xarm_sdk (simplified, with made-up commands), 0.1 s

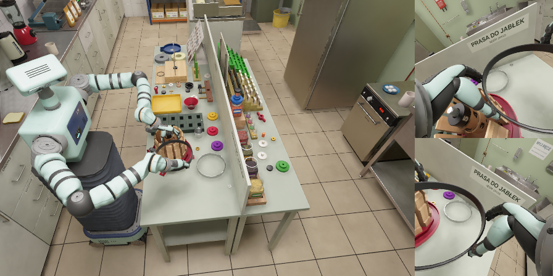R 563 -192 270, -5 33 -94, 98 18 1, 75, tips 7 -4 104, 15 85 105, 3 82 105. L 521 -21 268, 12 -32 -94, -95 -31 -1, 77, tips 7 6 104, 15 -84 105, 3 -82 105. Base. Camera 673 -872 1221, 3 67 -74, 100 -5 0
right.set_servo_cartesian([562.8, -192.4, 269.8, 179.3, -19.7, 100.5])
right.set_gripper_position(792)
right.move_thumb(7.3, -4.1, 103.7)
right.move_index(14.8, 84.8, 104.5)
right.move_middle(3.0, 82.3, 105.3)
left.set_servo_cartesian([520.7, -20.7, 268.3, -179.3, -20.1, -72.1])
left.set_gripper_position(810)
left.move_thumb(7.3, 6.1, 103.9)
left.move_index(15.4, -84.3, 104.8)
left.move_middle(3.1, -82.3, 105.1)
base.move(0.0, 0.0, 0.0)

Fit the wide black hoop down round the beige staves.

right.set_servo_cartesian([553.4, -145.8, 298.2, 179.3, -19.8, 100.1])
right.set_gripper_position(768)
right.move_thumb(12.3, -3.1, 104.4)
right.move_index(17.4, 82.8, 105.2)
right.move_middle(3.0, 82.1, 105.3)
left.set_servo_cartesian([513.8, 21.8, 296.8, -179.8, -19.9, -72.9])
left.set_gripper_position(790)
left.move_thumb(12.5, 5.1, 104.7)
left.move_index(18.0, -82.4, 105.5)
